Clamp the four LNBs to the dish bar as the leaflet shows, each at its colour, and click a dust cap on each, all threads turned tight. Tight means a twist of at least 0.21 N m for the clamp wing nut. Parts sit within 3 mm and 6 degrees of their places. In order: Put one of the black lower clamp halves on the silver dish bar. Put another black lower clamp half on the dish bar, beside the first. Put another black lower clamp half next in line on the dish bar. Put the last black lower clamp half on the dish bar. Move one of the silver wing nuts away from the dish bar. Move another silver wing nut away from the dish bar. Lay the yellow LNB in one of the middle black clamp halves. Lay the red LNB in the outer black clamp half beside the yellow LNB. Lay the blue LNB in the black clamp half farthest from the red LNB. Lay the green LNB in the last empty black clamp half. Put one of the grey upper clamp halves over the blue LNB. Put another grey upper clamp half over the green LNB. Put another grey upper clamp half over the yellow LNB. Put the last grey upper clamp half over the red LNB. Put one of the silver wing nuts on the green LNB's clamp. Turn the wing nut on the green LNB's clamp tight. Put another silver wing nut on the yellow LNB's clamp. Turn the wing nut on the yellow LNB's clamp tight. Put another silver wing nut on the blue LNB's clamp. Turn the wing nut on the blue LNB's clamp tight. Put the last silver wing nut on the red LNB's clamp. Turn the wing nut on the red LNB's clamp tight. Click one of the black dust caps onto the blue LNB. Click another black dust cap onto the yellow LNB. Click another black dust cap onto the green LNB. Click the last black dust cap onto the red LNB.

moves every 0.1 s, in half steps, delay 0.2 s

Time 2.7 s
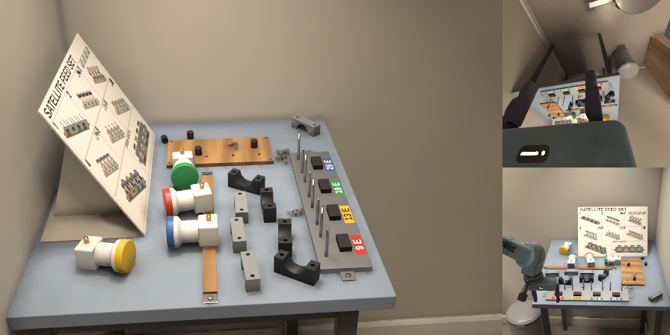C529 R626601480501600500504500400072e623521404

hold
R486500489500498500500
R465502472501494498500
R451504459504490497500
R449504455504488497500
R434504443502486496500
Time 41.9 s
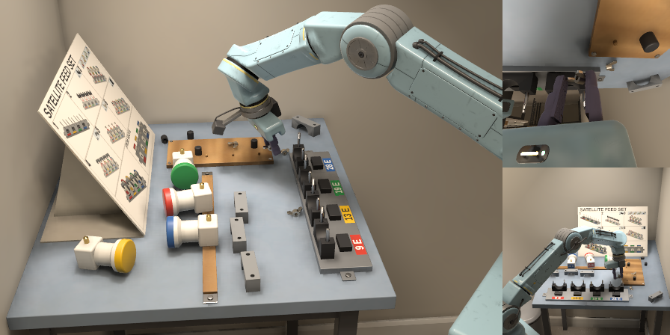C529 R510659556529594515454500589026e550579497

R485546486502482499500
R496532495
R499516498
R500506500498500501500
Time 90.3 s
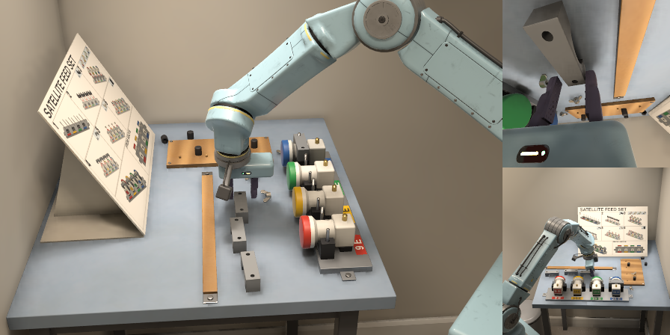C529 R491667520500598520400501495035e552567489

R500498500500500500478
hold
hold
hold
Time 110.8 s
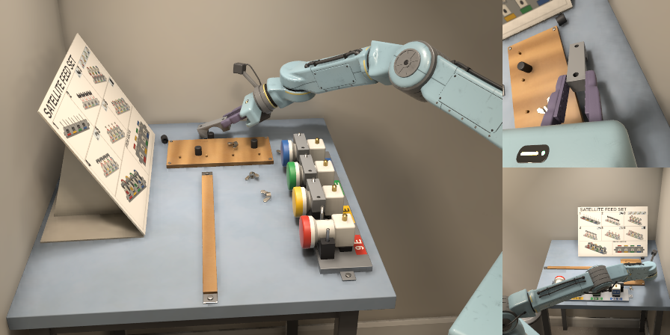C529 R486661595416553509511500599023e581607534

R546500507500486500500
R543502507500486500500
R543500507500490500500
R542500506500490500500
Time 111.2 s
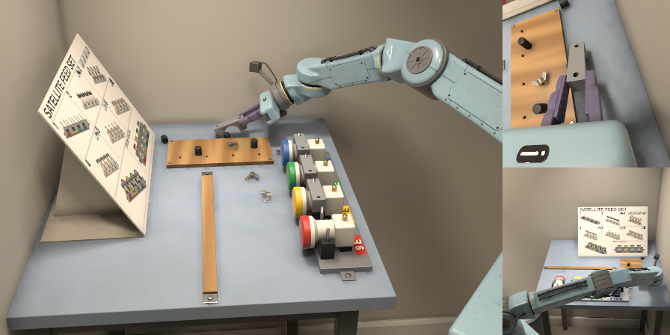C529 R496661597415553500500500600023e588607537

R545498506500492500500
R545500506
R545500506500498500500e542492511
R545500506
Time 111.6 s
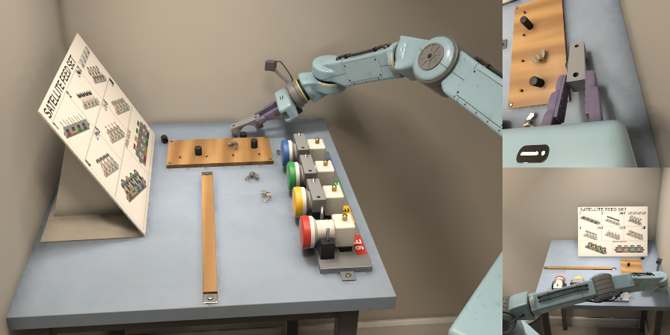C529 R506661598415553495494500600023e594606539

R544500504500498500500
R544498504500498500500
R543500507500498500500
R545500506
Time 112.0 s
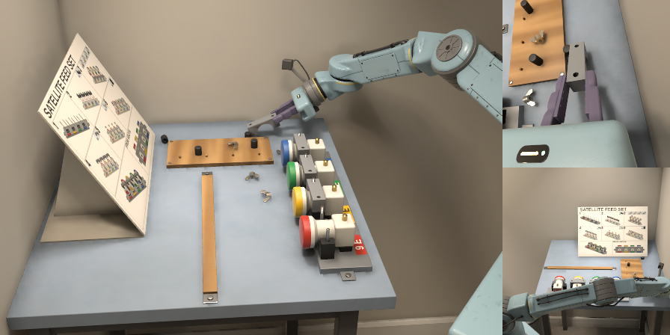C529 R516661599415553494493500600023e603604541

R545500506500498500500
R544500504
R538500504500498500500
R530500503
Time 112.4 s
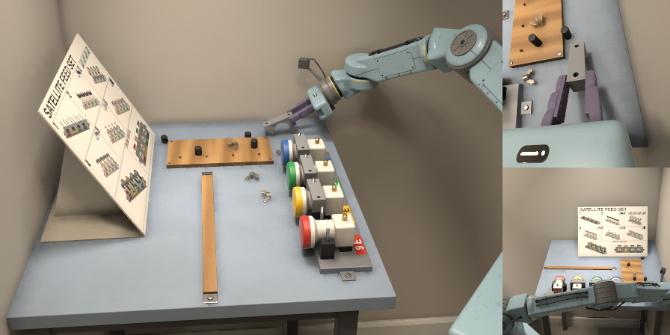C529 R525661600415553493492500600023e611602542

R524500503
R520500501
R508494501
R494488500
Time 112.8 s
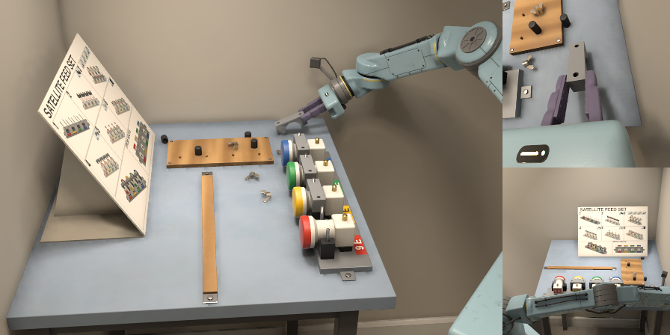C529 R532661601415553492491500600023e616601543

R492478499
R493470495
R497474481500504500500
R499482469500506500500
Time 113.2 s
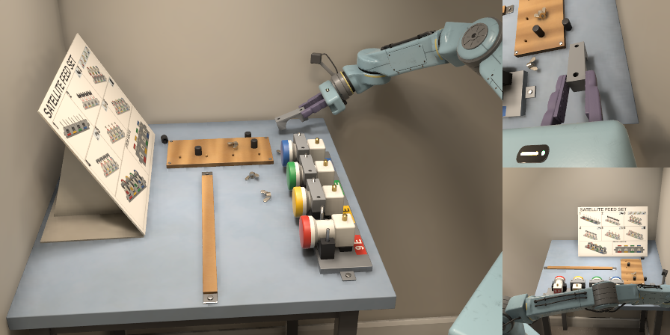C529 R532658601415553492491500600023e616599542

R500490476
R501496492500502500500
hold
R500500500
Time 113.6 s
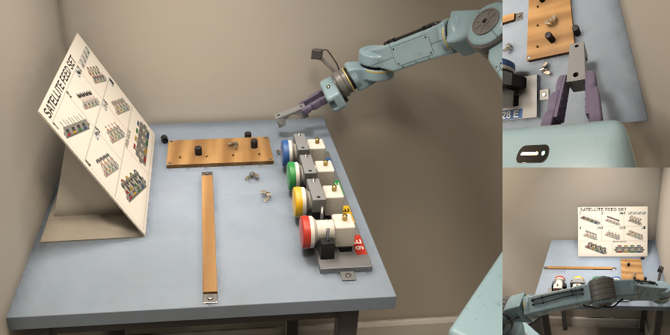C529 R532654596415553495494500600023e619591541

R496502501
R479502500
R458500497500498500500e470518505
R426502498500496500500
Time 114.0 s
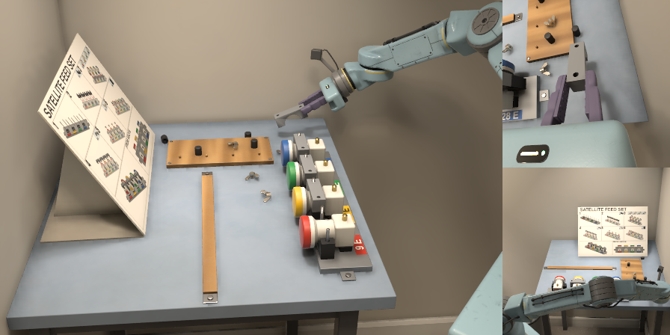C529 R531654596415553495494500600023e619591541

R404502499
R404504496500498500500
R424504497500498500500
R457514500
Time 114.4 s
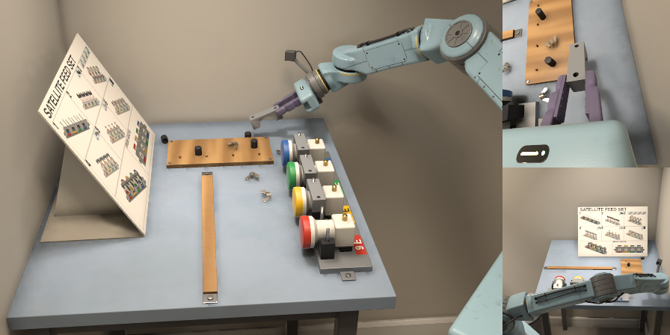C529 R513655596415553493492500600023e607596540

R480524499
R498526501
R506524500
R511516501
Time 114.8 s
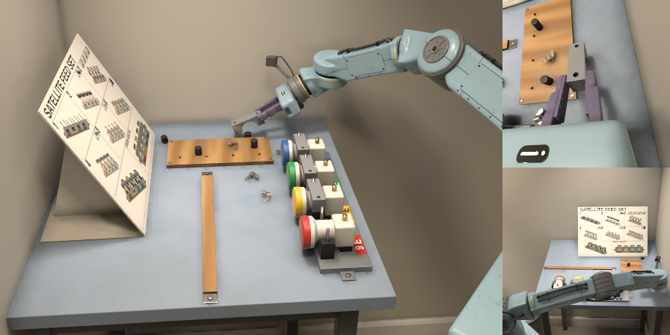C529 R505659596415553492491500600023e596603539

R518504500
R525498502500498500500
R531498502
R537500503500496500500
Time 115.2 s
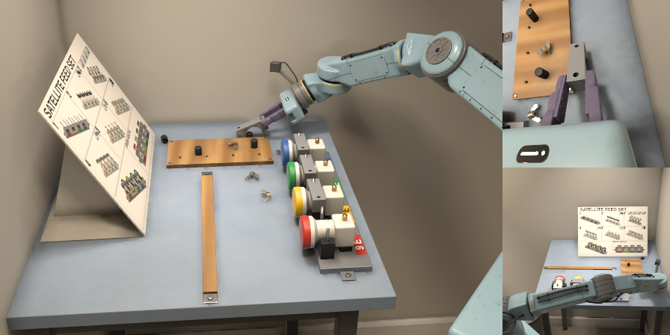C529 R508661596415553492491500600023e598604540

R541500501
R542500503498496501500
R544500504
R544502504500498500500e535496507
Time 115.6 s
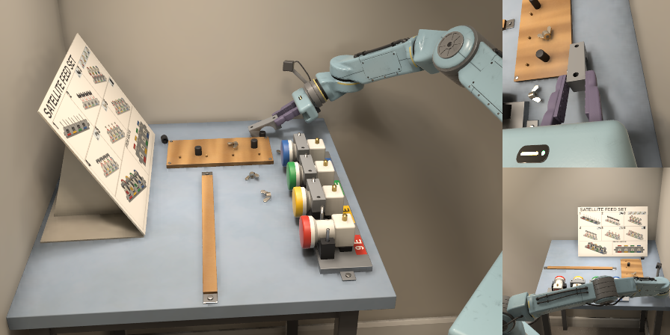C529 R517661596416553490489500599023e604602541

R544500504e538494504
R541498504e534492502
R537500503e528492502
R531500502e524492500
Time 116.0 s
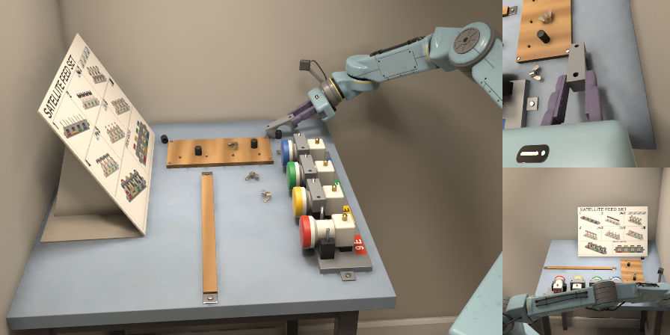C529 R525661597415552489487500599023e612601542

R524500503e518498503
R520500501
R518500503
R507494502
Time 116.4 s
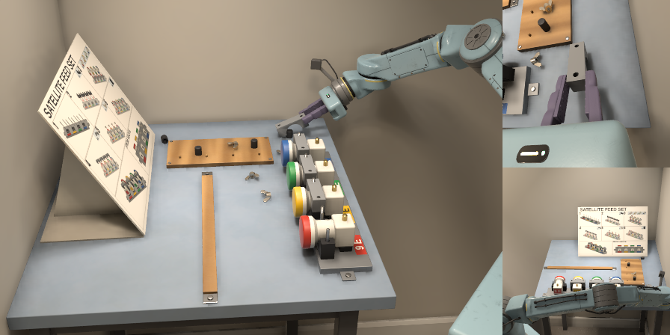C529 R532661598416552489487501599023e617599543

R494488500
R490478498500502500500
R486470493500506500500
R449472465500512503500
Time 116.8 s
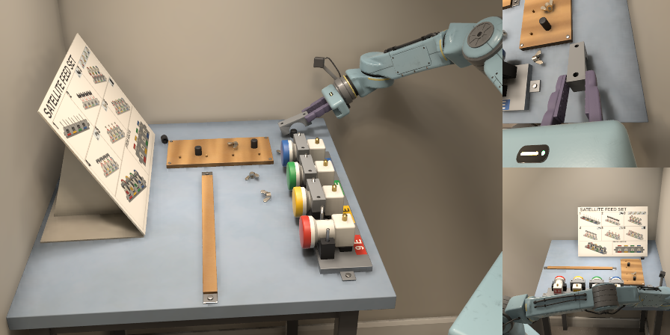C529 R533659598415552489488501599023e619598543

R416480443500516503500
R434490454500512503500
hold
hold
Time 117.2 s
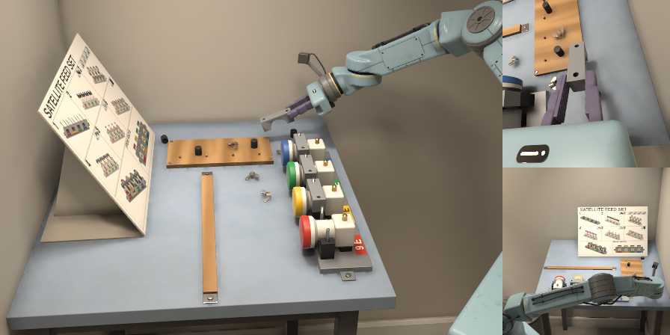C529 R521654589414551497497501600023e616590540

R500500500500500500500
hold
R497500500
R479498500500504500500
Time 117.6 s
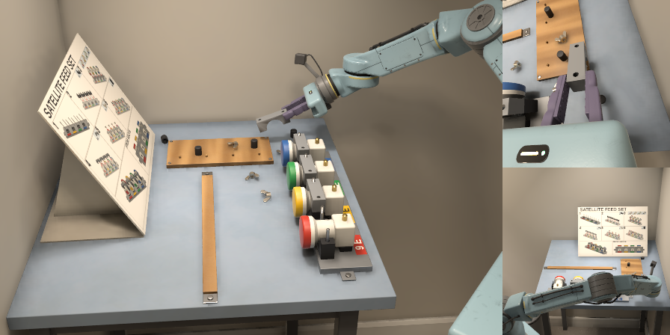C529 R520654589414551498498501600023e615589540

R455498497500510500500
R421496494500518503500
R394496494501522504500e437520494
R376498491502524506500e423528490
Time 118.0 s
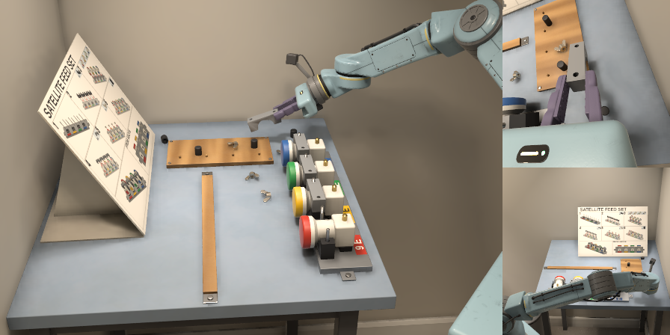C529 R513654589414550502503501600023e612589539

R372500490501526507500
R376500488501524507500
R375506487502522506500
R376508488502520506500
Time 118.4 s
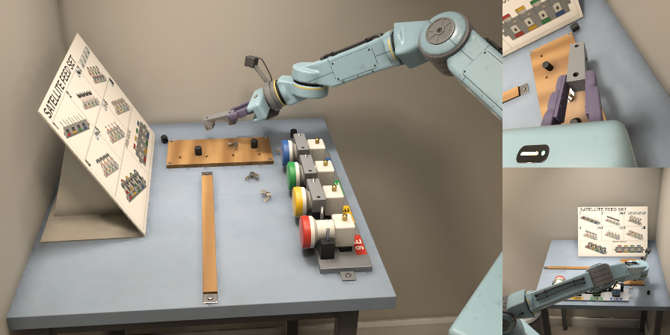C529 R486654587413547518521500598023e595594537

R385510489502520506500
R418512491501514504500
R451514495503508503500
R479508500501504502500
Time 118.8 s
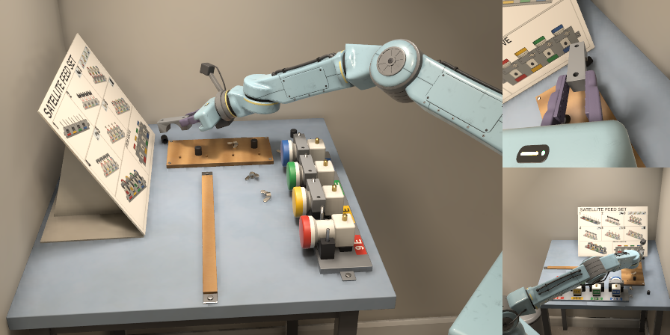C529 R461655584415543531534500594023e570604527

hold
hold
hold
R506504513500494500500
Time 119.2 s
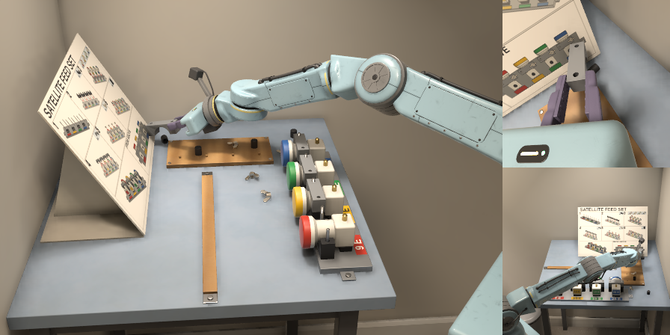C529 R456657584416542534537499593023e563609522

R513508524500490500500
R517512525500488500500
R514514519500490500500
R508512512
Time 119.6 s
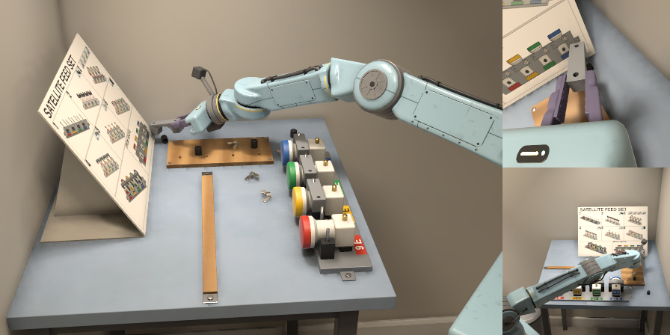C529 R458658587415542530533499594023e562611522

R501512504
hold
hold
hold
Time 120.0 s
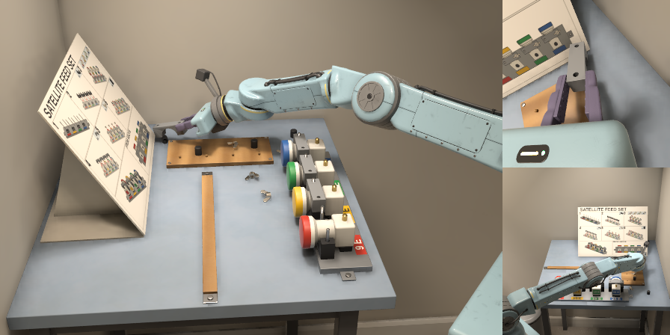C529 R460660589413542527529499596023e562617523

hold
hold
R500502500
hold
hold
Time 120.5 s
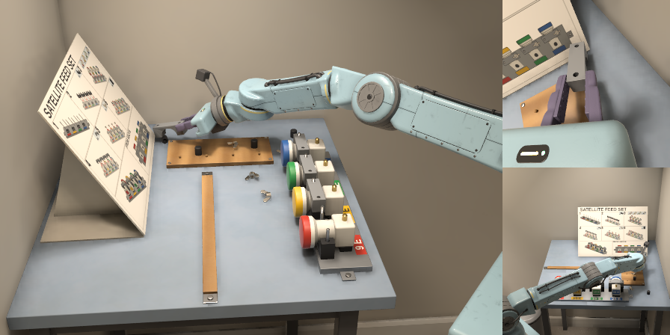C529 R460660589413542527529500596023e562617523

hold
R503502500
R506502500
R513502502
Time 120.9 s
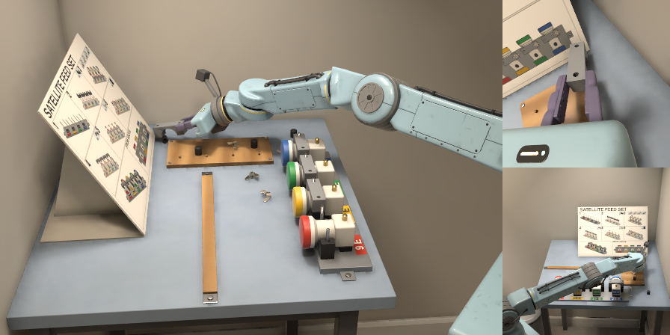C529 R460660589413542527529500596023e562617522

R515502502
R517502504
R515500502
R515500502
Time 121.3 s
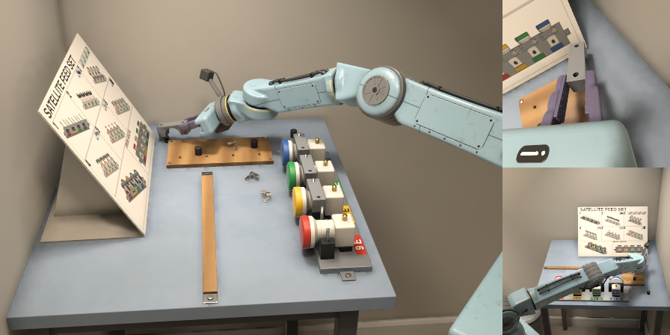C529 R462660590413542526529500596023e564615524

R513500502
R508500503
R508498503500500500500
R504494502
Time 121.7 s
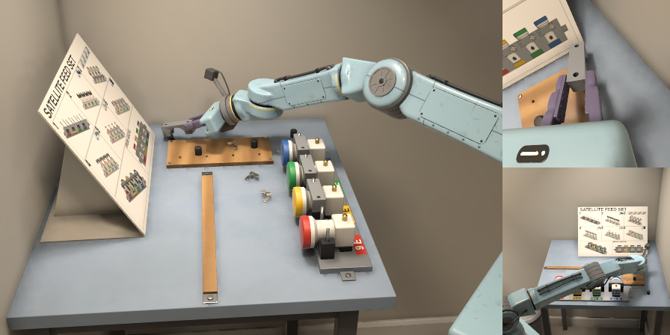C529 R465660590413542526529500596023e568612527

R499490498
R487490488
R477494480
R473500478
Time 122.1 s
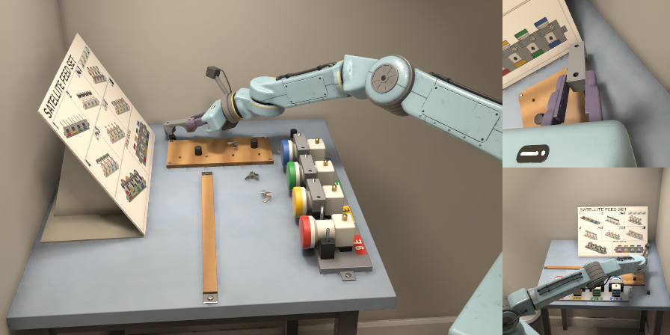C529 R465659590413542527529500596023e569611527

R474502480
R484502488
hold
R500498500
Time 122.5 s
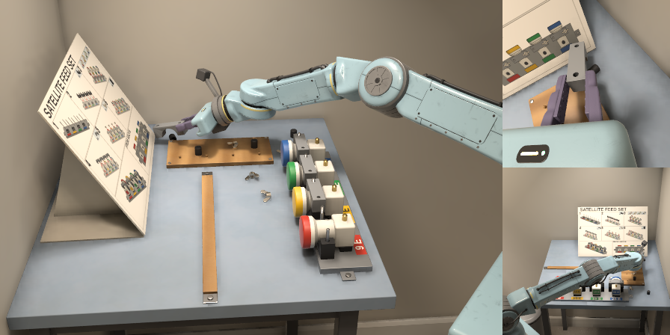C529 R460659586413542526529500596023e565611524

hold
R501500502
R506502513
R510504526500502500500
R508510525
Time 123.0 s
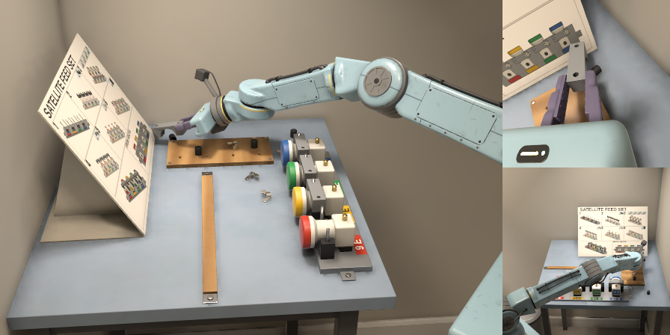C529 R460659586413542527529500596023e565611524

R506516516500502500500
R506518510
R507512505
R510506502500498500500
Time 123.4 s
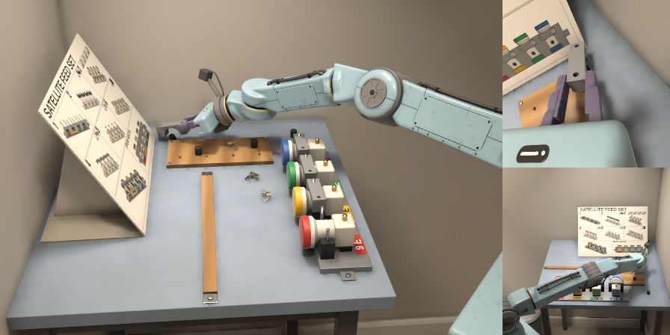C529 R461661590414542527530500595023e563616524

R513502502
R513500502500498500500
R514500504500498500500
R519500507500496500500
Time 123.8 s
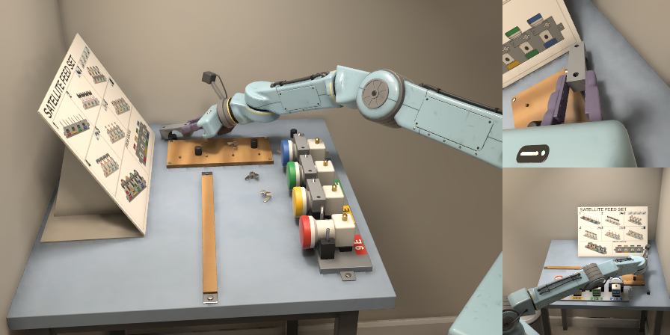C529 R463663591413542527530500596023e565616525

R525500507500492500500
R529500509500492500500
R529500509500492500500
R529500509500492500500e529500518
